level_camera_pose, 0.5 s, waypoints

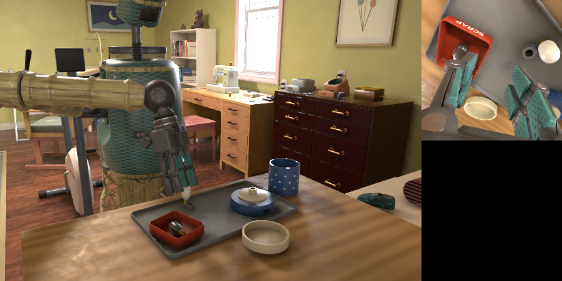R -76 339 792, 25 94 -24, 53 8 84, 50. Camera 443, 0 27 96, 100 0 0
R481585448525594476553508584050

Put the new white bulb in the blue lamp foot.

R483585467500600500527500596050
